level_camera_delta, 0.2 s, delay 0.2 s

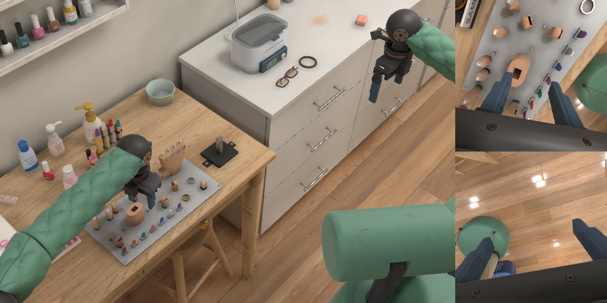R 457 1045 1207, 0 100 0, 73 0 68, 110. L -223 1214 936, -2 100 7, 90 4 -44, 51. Base. Camera 1313, 1 74 68, 100 -1 0

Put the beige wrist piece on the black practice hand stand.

R500500500 L474525505492517499500 B500500500
